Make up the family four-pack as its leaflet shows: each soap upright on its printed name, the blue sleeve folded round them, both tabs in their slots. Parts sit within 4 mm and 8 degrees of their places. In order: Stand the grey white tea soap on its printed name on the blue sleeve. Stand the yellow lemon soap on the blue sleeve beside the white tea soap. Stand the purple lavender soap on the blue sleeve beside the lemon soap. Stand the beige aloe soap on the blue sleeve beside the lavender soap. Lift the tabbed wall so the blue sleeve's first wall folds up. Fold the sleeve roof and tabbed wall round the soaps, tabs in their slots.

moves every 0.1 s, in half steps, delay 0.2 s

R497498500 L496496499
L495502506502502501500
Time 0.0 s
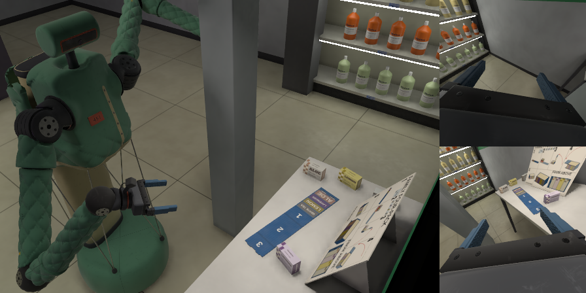C538 R453712457589529536537502407110e320789437 L540692707595530499492524403110e378642761

L496514517502504504500
L492528530503508508500
L486540541504510511500
L476552548504514514500
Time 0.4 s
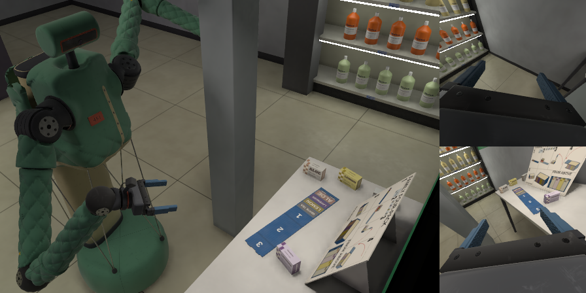C538 R453712457589529536537502407110e320789437 L539696710594533497488525404110e377640760

L468562555503520518500
R497498497 L456570557503524518500
R497498497 L444574552501528520500
L435572541500532518500
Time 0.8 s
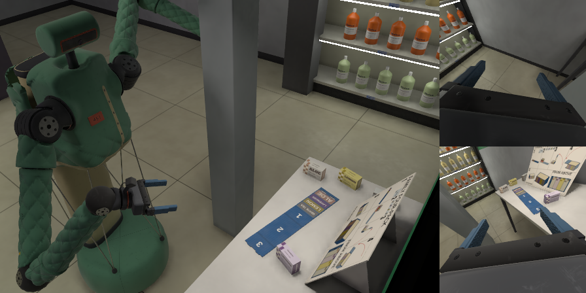C538 R453712457589529536537502407110e320789437 L533709722589544485473525407110e373633757

L428568528500532518500
L424566511500532516500e501480490
L420564497498534514500
L419564483495534514500
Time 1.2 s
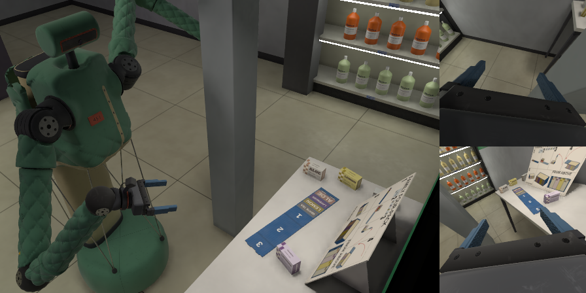C538 R453712457589529536537502407110e320789437 L519725728577554466449520416110e370628754

L419566472496534517500
L419566462496534517500
L417568455497534519500
L417568449497532519500e546486495
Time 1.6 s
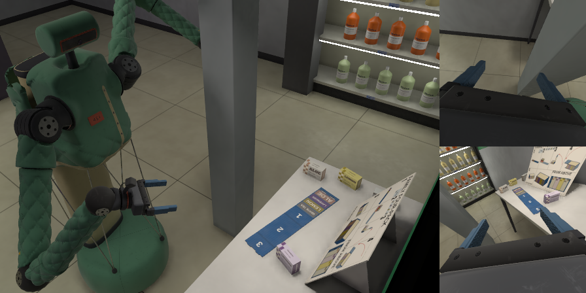C538 R453712457589529536537502407110e320789437 L502739723560560447429510431110e371627754

L418568445497530521500e555486495
L420566443499528523500e559490496
L418568445500528521500e565492496
L417568446502528523500e573494495
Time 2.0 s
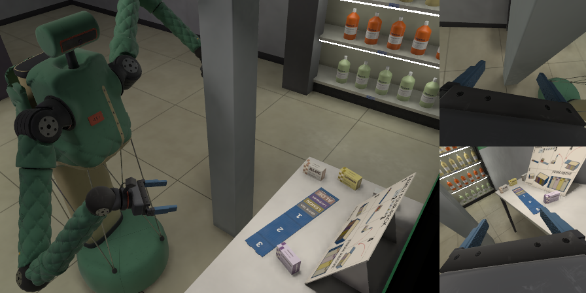C538 R453712457589529536537502407110e320789437 L485754712537566435415498448110e380624753

L414568449502528523500e577496493
L414566452503528524500e582500494
L413566454506528524500e586504493
L412566455507530522500e590508491
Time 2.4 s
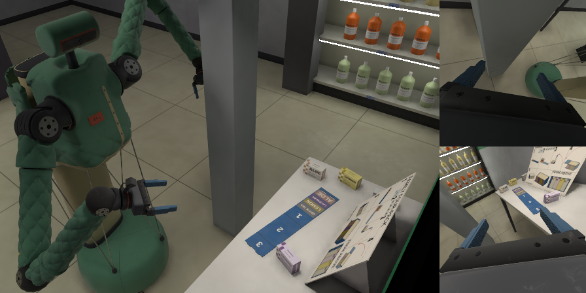C538 R453712457589529536537502407110e320789437 L470767703516571431408486464110e390623752

L411566457509530521500e594514489
L412566461510530519500e597522489
L414566465511530518500e598528488
L411570465511532515500e601540487
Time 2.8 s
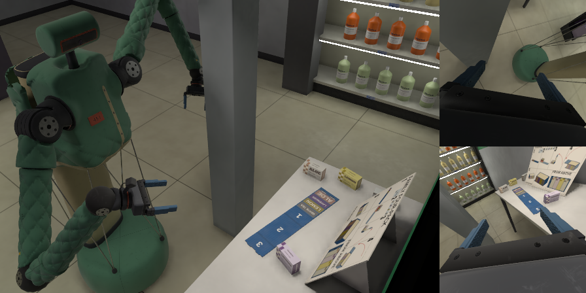C538 R453712457589529536537502407110e320789437 L450783693488575435406471485110e412626750

L415570466511532512500
L421570463510532506500
L429572460510532504500
L439574452508532497500e582582494
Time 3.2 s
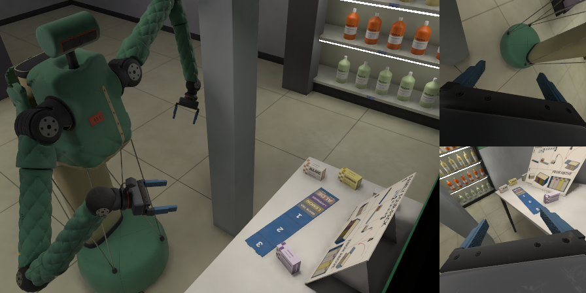C538 R453712457589529536537502407110e320789437 L434797687469577445407464501110e427633748

L448576444504528490500e564596503
L466554454501520490500e539576504
L484522478
L497502495
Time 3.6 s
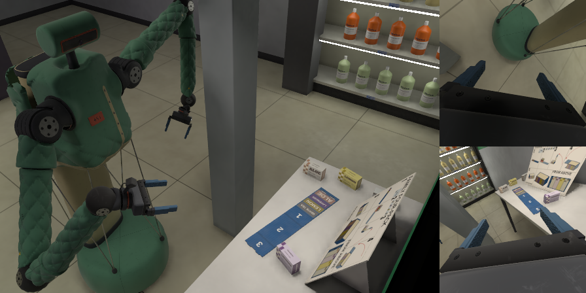C538 R453712457589529536537502407110e320789437 L422814675461581456408467521110e445653748

hold
hold
hold
hold
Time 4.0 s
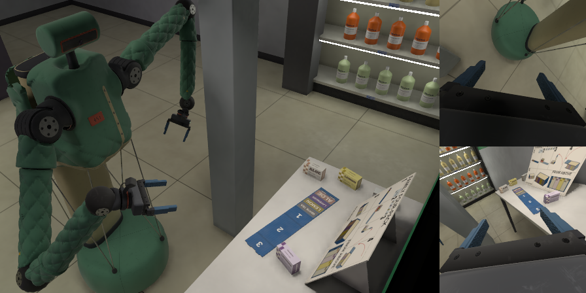C538 R453712457589529536537502407110e320789437 L422815675461581457408467522110e446654748

L499496502
hold
hold
L497496500
hold
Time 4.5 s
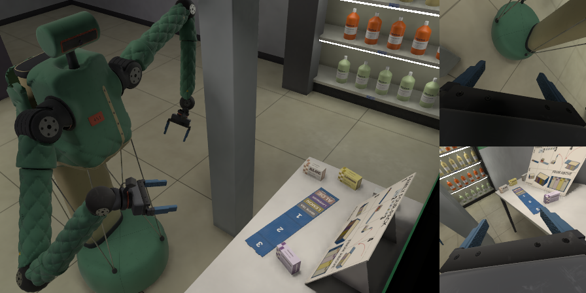C538 R453712457589529536537502407110e320789437 L422814675461581457408467522110e445654748

L495502493500502497500
L489524464495508490500
L484546433490512484500
L487550412485510481500e523600507
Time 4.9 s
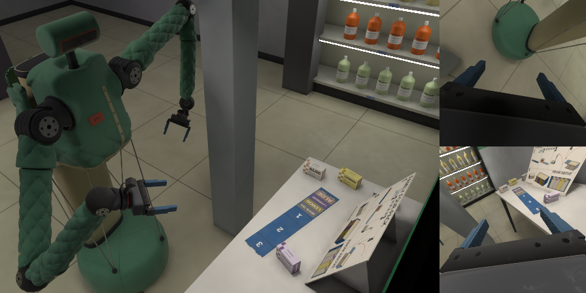C538 R453712457589529536537502407110e320789437 L421816672462582456408470525110e447657747

L490542399482508481500e512604511
L493532393477506480500
L494524388475502480500
L499514388475500483500
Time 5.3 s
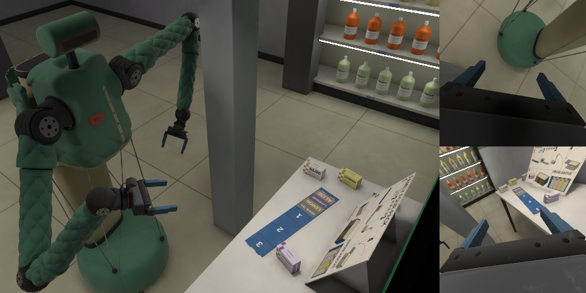C538 R453712457589529536537502407110e320789437 L419826652470580448407487534110e450679749

L499506382472498486500
L500498384471498488500
L499492382471498488500
L501486387472496489500
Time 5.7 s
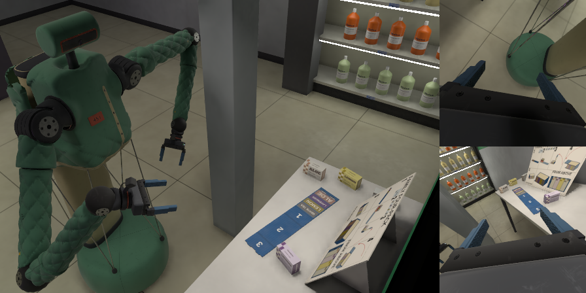C538 R453712457589529536537502407110e320789437 L419829627478570432406503534110e446700751

L500482384473494492500e471610491
L503478386474494493500e473608485
L508474387474496493500e473608479
L509474389476494495500
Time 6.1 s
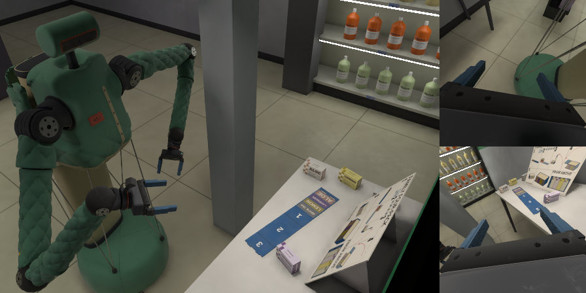C538 R453712457589529536537502407110e320789437 L420826603484557419406515529110e440722750

L516472390480494496500
L522470389484492497500
L529470393486492498500
L534470397489490498500
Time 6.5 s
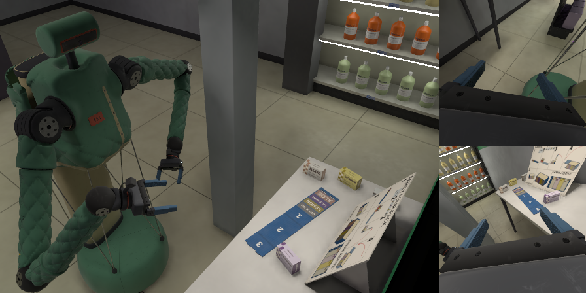C538 R453712457589529536537502407110e321789437 L423820580489544411405522523110e431747744

L538468398491488498500
L540466402494484500500
L545466406497484500500e435620417
L549464407500484503500e445614405
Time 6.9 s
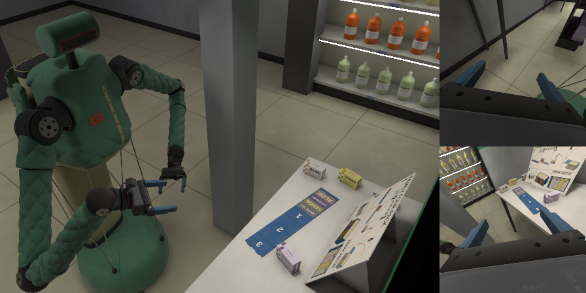C538 R453712457589529536537502407110e321789437 L430815561495538408404524515110e422766736

L552458407502482504500e450612390
L551456411503482505500
L548452417505482507500
L545446417508482509500
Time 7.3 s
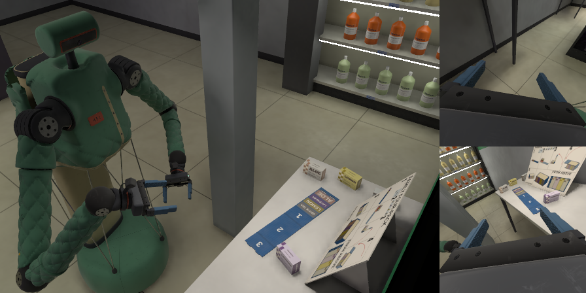C538 R453712457589529536537502407110e320789437 L442806538507539408402520502110e407795710

L541442419511482512500
L533438423512486513500
L525436429514488515500
L513434440514492515500
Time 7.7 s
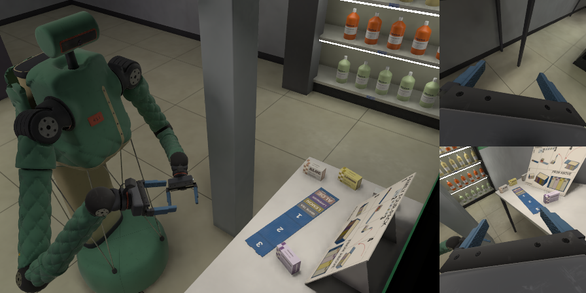C538 R453712457589529536537502407110e320789437 L451795521514546412401512491110e405812681

L501436448515496513500e570514392
L493440459515500510500e582502409
L489448470513502509500e565498419
L486458477512502508500
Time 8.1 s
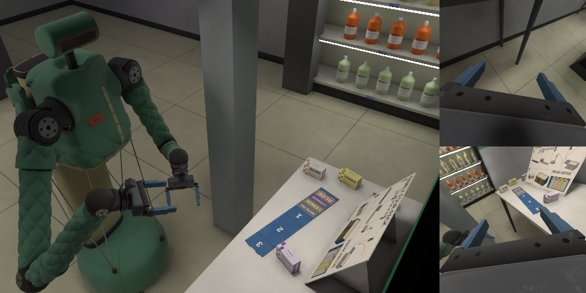C538 R453712457589529536537502407110e321789437 L452782509512557419401504488110e416816657

L486462483510504506500
L490478494
L496490499
L499498502500500500500
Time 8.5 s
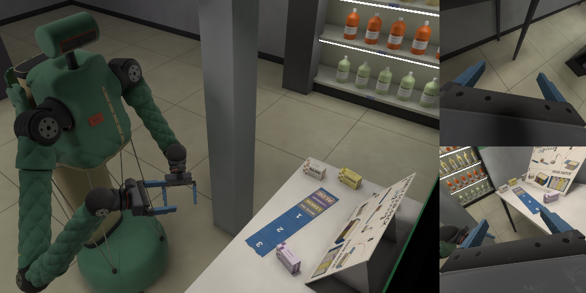C538 R453712457589529536537502407110e321789437 L449775505508563423400500490110e423816646

hold
L500498503
R499494502 L500494503
R500486503e502490501 L500486503e504488495
R499476504e502480504 L499476502e503476497
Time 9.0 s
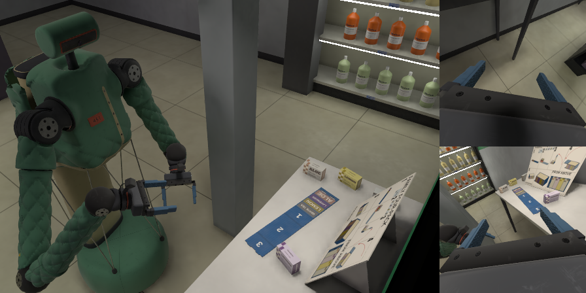C538 R453712457589529536537502407110e321789437 L449775505508563423400500490110e424816645

R499466504e500470503 L497468503e503466497
R497460503e502464501 L497462503e503462497
R499454502e504458498 L500454503e504458493
R500446503e508454497 L500446503500500500500e508456488
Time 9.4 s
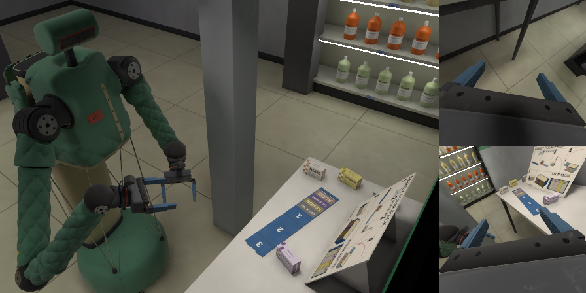C538 R453708457589529536537502407110e321785437 L449771505508563423400500490110e424812646

R500448503e507456495 L499450502e508458491
R499452504e504458498 L499452502e505458494
R497456503e502460501 L499458504e503458497
R497456503e502460501 L499458504e503458497
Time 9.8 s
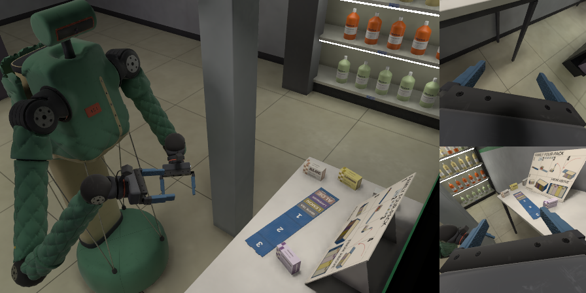C538 R453696457589529536537502407110e321773436 L449760505508563423400500490110e424801645

R499454504e503460500 L499456502e502458494
R500456503e503460503 L499456502e502456494
R500454503e503458503 L500456503e504456495
R500452503e503456500 L499452504e504456495
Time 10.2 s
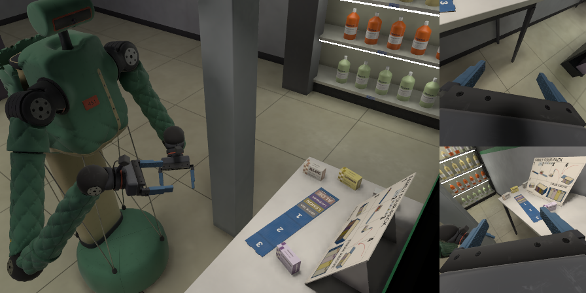C538 R453688457589529536537502407110e321765436 L449751505508563423400500490110e424792645

R499454504e502458501 L497454503e502458494
R497458503e500460503 L499458502e501458496
R497454503e502460501 L500456503e504456495
R499454504e504458501 L500454503e504456495
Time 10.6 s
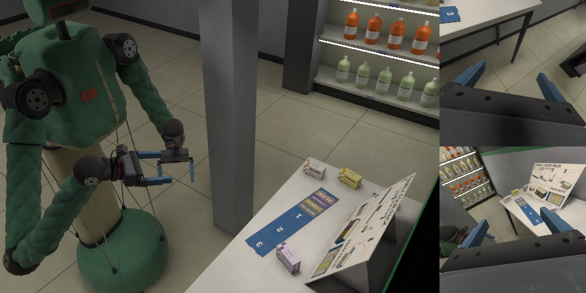C538 R453680457589529536537502407110e322758436 L449743505508563423400500490110e424785645

R499458504e503460503 L499458504e503458497
R500454503e503458500 L499456502e504458495
R500456503e503458500 L499456502e504458495
R499454504e503458500 L499454502e502456494
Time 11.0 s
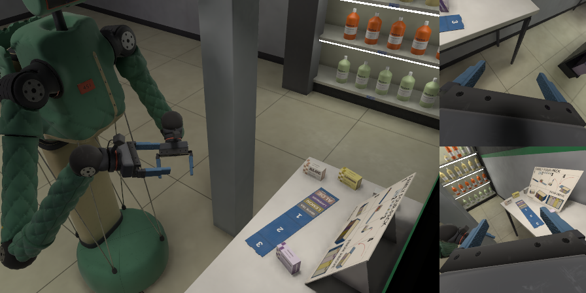C538 R453671457589529536537502407110e321749436 L449734505508563423400500490110e424776645

R497454503e503458503 L499454504e504456495
R497454503e504460501 L499456504e504458495
R499454504e504458501 L499456504e504458495
R499456504e502460501 L499458502e502458494
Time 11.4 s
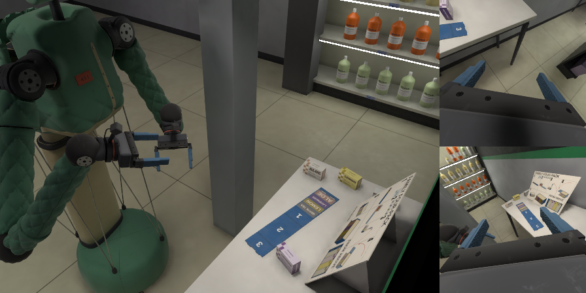C538 R453661457589529536537502407110e321738436 L449724505508563423400500490110e424765645

R500458503e502460501 L499458502e502458494
R500456503e502458501 L500456503e504456495
R499454504e504458501 L499454504e504456495
R499454504e504460501 L499456504e504458495
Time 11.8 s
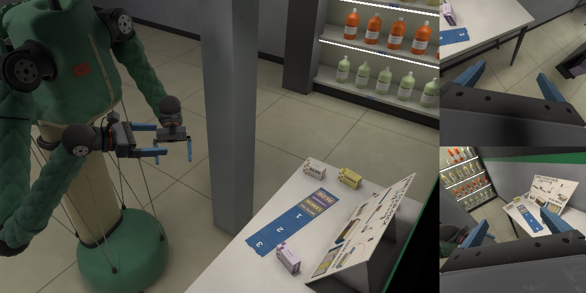C538 R453652457589529536537502407110e321729436 L449715505508563423400500490110e424756645

R497456503e503460503 L497456503e502458494
R497462503e499462504 L500462503e501458498
R499472504e496468507 L499472502e499462502
R499480504e500480506 L500480503e500474500
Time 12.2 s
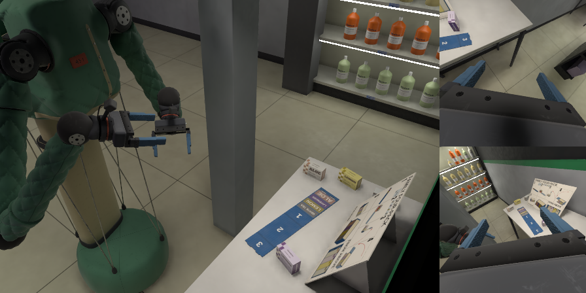C538 R453643457589529536537502407110e321721436 L449707505508563423400500490110e424747645

R499488504e503492503
hold
L499496502
hold
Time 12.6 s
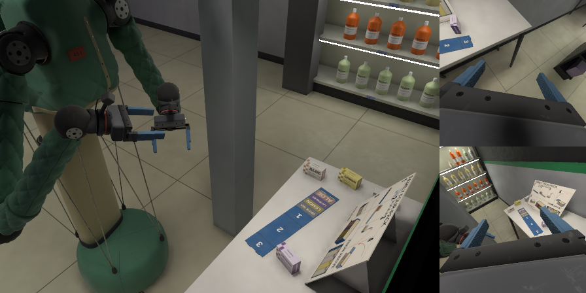C538 R453640457589529536537502407110e320718437 L449704505508563423400500490110e423744646

hold
hold
L499496504 B502500498
B507501494
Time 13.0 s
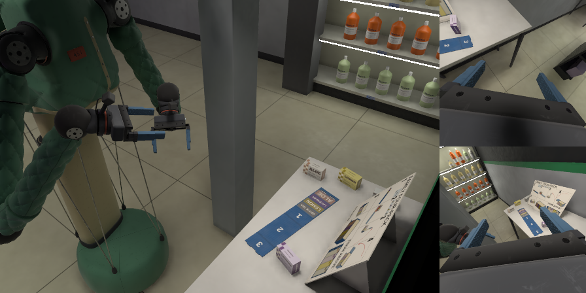C538 R453640457589529536537502407110e320718437 L449704504508563423400500490110e423744646

B513502489
B518502485
B523502481
B529503476
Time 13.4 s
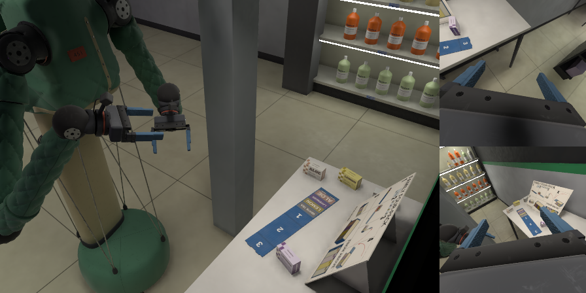C538 R453640453589529534535502406110e321718436 L451704501506563423400500492110e430744642

B533504472
B536504469
B540503467
B541504466
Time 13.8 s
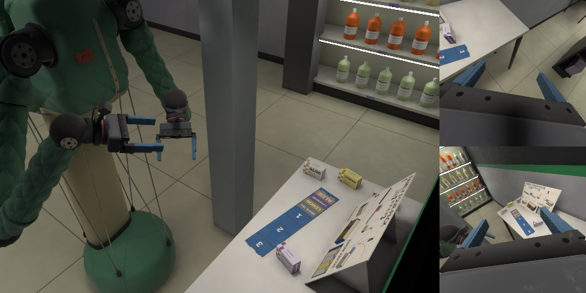C538 R455640442591529529529502404110e321718433 L455704490501563422400500498110e441744633

B542504465
B542504465
B543504464
B539504467
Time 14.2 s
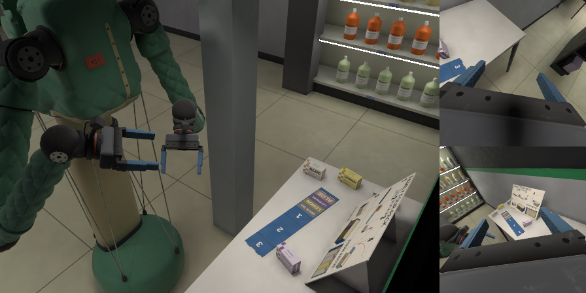C538 R455640422594529518519502402110e321718427 L461704469492563423400500510110e465744610

B538503468
B534503472
B531503474
B525503478
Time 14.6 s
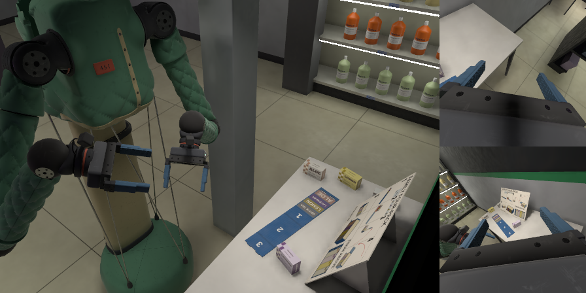C538 R453640404595529509509502400110e321718423 L464704451485563424402500519110e481744592

B521503482
B515502488
B510501492
B505501497
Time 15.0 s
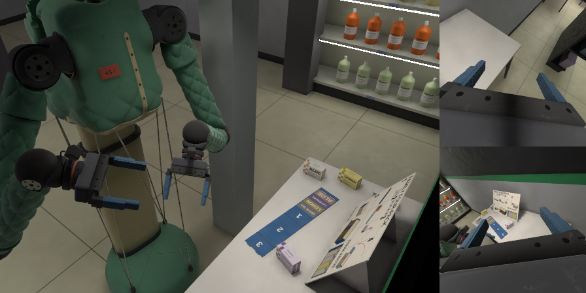C538 R452640394596529504503502400110e320718421 L465704440481563425403500525110e490744581

B506507499
B512517500
B521528500
B528538500
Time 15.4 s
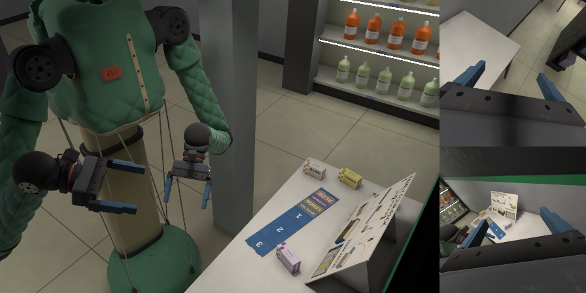C538 R452640392596528503502502400110e322718420 L466704438480563425403500526110e492744579

B532544500
B534546501
B534546501
B531543500
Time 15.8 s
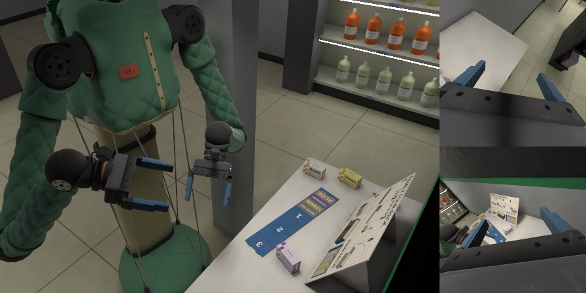C538 R472641394596529503502502400110e342718421 L486704439480563425403500526110e511744582

B526536500
B519525501
B510514501
hold
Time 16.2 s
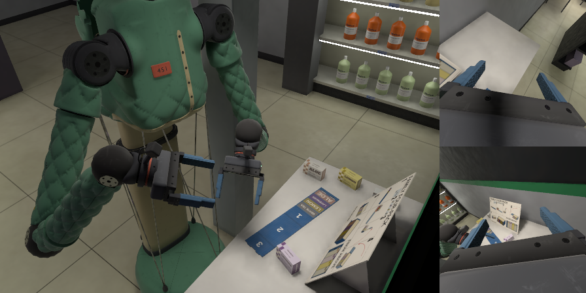C538 R495640396596529503502502400110e364718424 L509704442480563425403500526110e535744583

hold
hold
hold
hold
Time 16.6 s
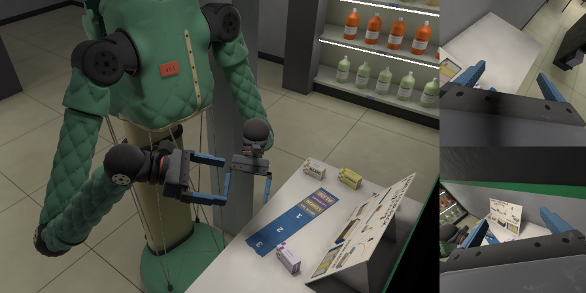C538 R497640396596529503502502400110e366718424 L511704442480563425403500526110e536744583

hold
hold
hold
hold
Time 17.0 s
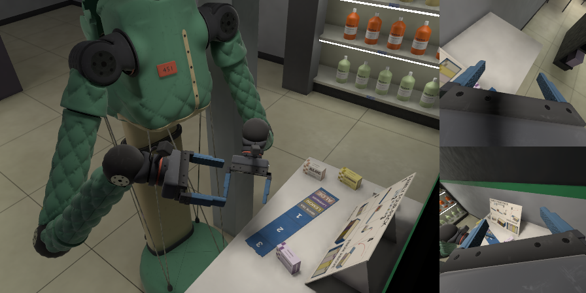C538 R498640396596529503502502400110e367718424 L512704442480563425403500526110e537744583

hold
Le512496495
Le545484500
Le578470502
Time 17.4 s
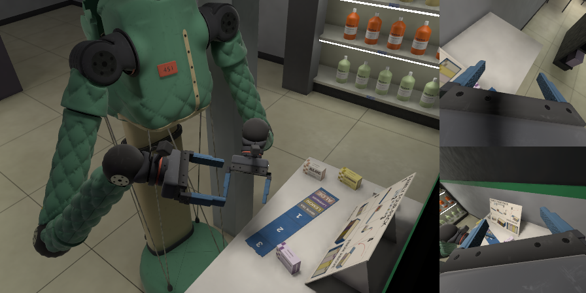C538 R497640396596529503502502400110e367718424 L511704442480563425403500526110e537744583

Le591460499
Le590456497
Le588454497
Le586450495
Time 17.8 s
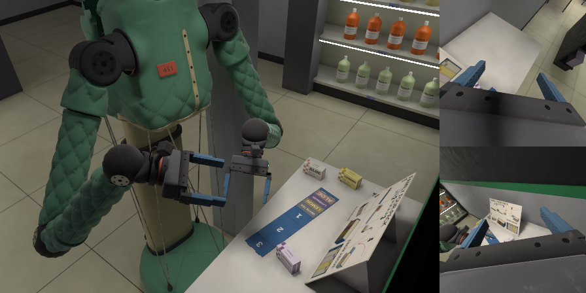C538 R498640396596529503502502400110e367718424 L511704442480563425403500526110e550739584

Le586448493
Le580446490
Le577444490
Le573440489
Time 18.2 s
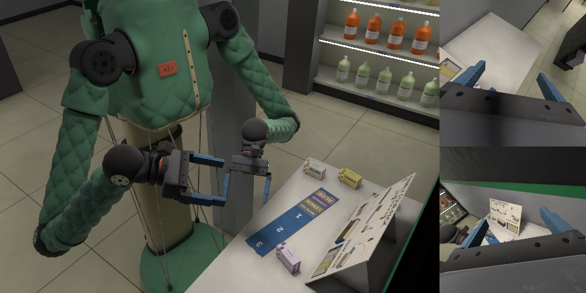C538 R497640396596529503502502400110e366718424 L511704442480563425403500526110e571726583

Le573440486
Le568438485
Le564438484
Le561436482
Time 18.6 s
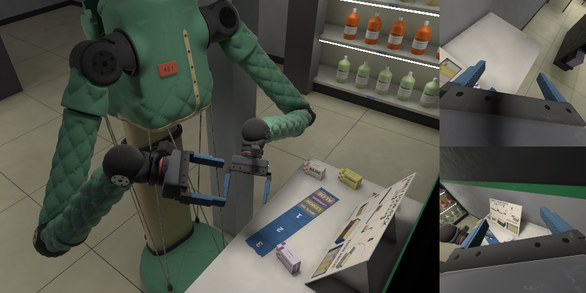C538 R497640396596529503502502400110e366718424 L511704442480563425403500526110e586714582

Le558436482
Le554436481
Le551434481
Le548434478
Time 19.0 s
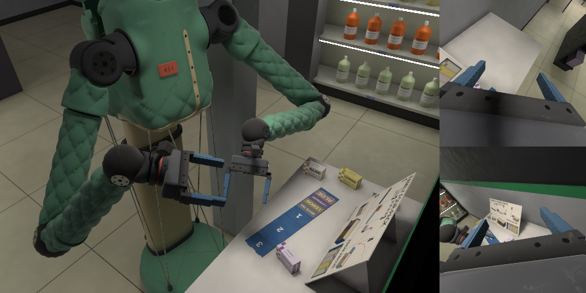C538 R497640396596529503502502400110e366718424 L511704442480563425403500526110e597702578

Le536450483
hold
hold
hold
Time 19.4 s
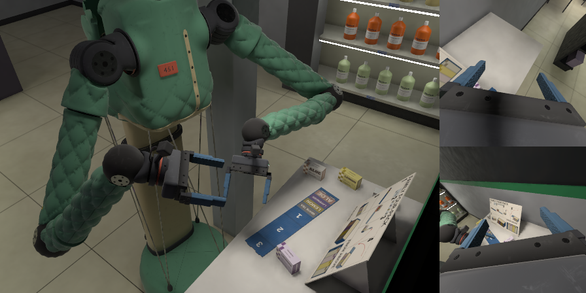C538 R497640396596529503502502400110e366718424 L511704442480563425403500526110e604692575

L518502519503504500500
L538508533505510497500
L556514546508512497500e539440558
L566516552510510495500e540432567
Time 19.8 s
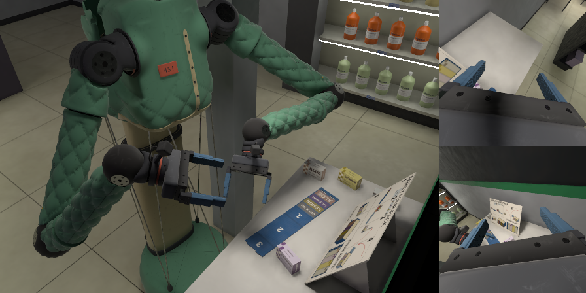C538 R497640396596529503502502400110e366718424 L512704443479564426404500527110e605691577

L576520559512510495500e536428574
L584524562514510496500e534424580
L590526565513510498500e528424583
L594526563514508499500e523426581
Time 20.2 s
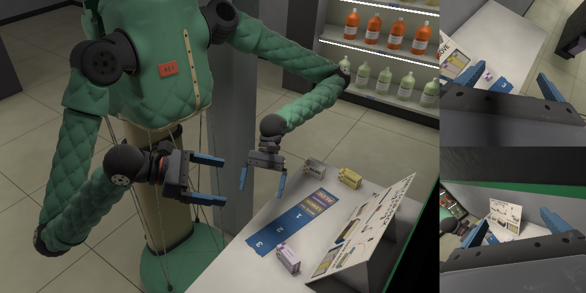C538 R498640396596529503502502400110e366718424 L528709454476570433406501535110e615674596

L593526560514508499500
L593528560513506501500
L593530560511504502500
L593528557511504502500
